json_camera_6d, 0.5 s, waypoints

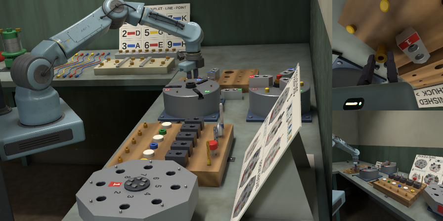R 121 -129 1991, 8 94 34, 69 -30 66, 27. Base. Camera 622, -9 -93 -35
{"arm": {"position": [0.121, -0.129, 1.991], "rotation": [-0.721, -0.183, 0.668, 0.688, -0.303, 0.660], "gripper": 0.027}, "base": [0.000, 0.000, 0.000]}

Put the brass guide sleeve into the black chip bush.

{"arm": {"position": [0.120, -0.143, 1.984], "rotation": [-0.721, -0.183, 0.668, 0.688, -0.303, 0.659], "gripper": 0.000}, "base": [0.000, 0.000, 0.000]}
